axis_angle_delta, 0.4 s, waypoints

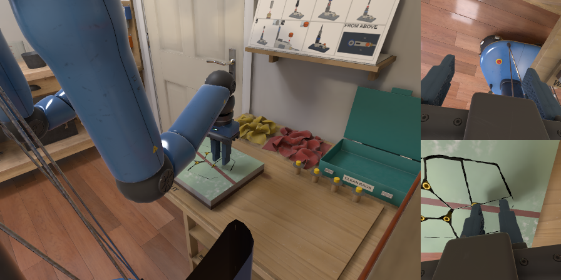R 447 -134 883, 0 1 -100, 4 -100 -1, 24. L 400 260 912, 0 0 -100, 0 -100 0, 94. Base. Camera -60 -523 1318, 66 56 -50, 63 -78 -4

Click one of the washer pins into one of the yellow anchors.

right position: 5.1 -13.5 0.0; rotation: -0.98 -0.20 0.01 0.4
left position: 0.0 0.0 0.0
base: 0.0 0.0 0.0
